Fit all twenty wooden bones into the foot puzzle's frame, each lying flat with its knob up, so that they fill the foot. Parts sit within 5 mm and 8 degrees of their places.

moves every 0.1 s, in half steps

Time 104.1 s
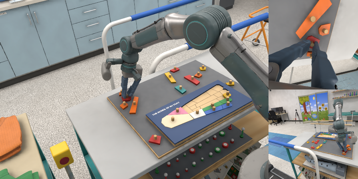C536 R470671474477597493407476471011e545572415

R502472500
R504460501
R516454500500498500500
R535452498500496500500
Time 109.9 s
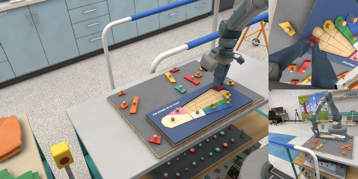C536 R576669476483597485431478431011e595548412

R498494496498500499500
R497488495
R497474495
R495464496
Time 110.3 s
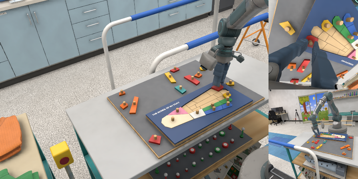C536 R575666476484597484431478431018e595547411

R483460496
R464466495500502500500
R434478491
R408488487502504501500
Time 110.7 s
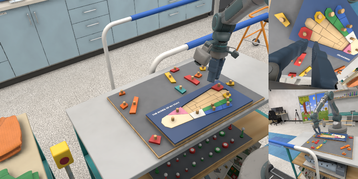C536 R566660475484597485430478432018e592545407

R382496484502504501500
R369496484500506500500
R362498482499504502500
R360498482500506503500
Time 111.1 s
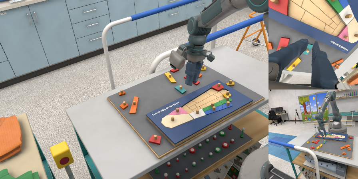C536 R540660472483597485428478434018e582547407

R361498481500506503500
R362496481500506503500
R361498481500506503500
R360498483500506503500
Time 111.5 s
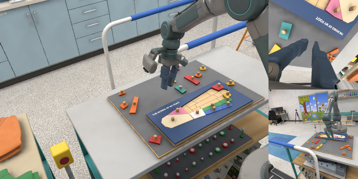C536 R516660469483597486426478437018e570551407

R361498483499506502500
R361498484
R361498483500504503500
R363498483501506503500
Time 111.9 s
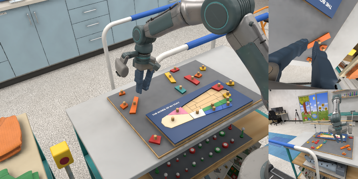C536 R484660465482597486423477440018e556559409

R381498486501506503500
R401500489501504503500
R433508492
R460514496500502504500
